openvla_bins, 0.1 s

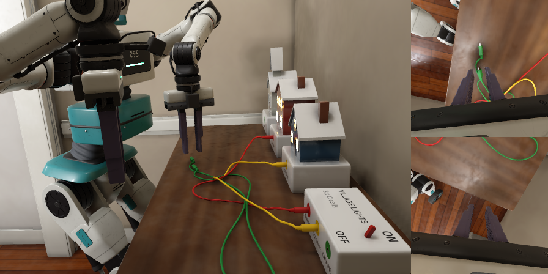R -145 56 550, 5 96 28, 20 26 -94, 29. L -37 31 943, 5 96 28, 94 -14 30, 28. Base. Camera 352, -5 -96 -28

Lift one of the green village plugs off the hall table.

128 128 128 128 128 128 57 129 136 130 128 127 128 56 128 128 128
